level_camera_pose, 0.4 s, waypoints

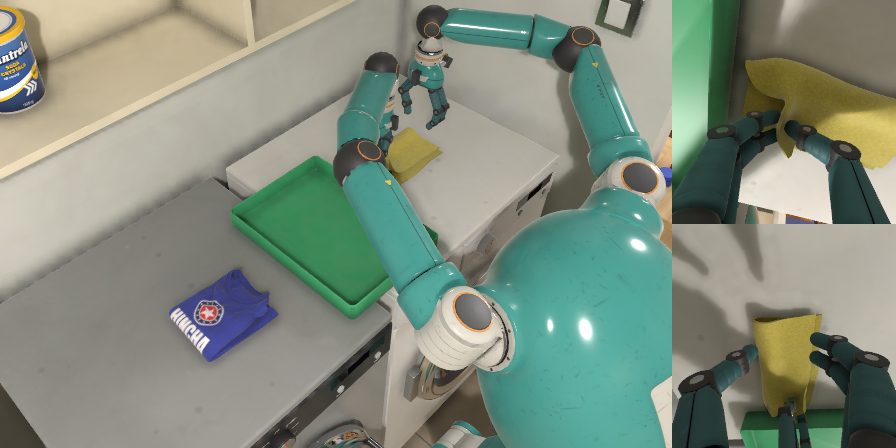R 192 913 1232, -3 100 -4, 72 0 -70, 57, tips 0 -38 145, 12 36 147, -12 37 146. L 89 956 1113, 1 100 -7, 50 6 86, 3, tips 0 9 143, 12 -11 146, -12 -10 145. Base. Camera 1003, -1 72 69, 100 1 0
R548728558497600496572500430057t500500500i500500500m500500500 L522739528501600493550506586003t500500500i500500500m500500500 B500500500

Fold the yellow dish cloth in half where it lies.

R548728558497600496572500430058t500499500 L522733528505599488551507586000t500494498i500507498m500504498
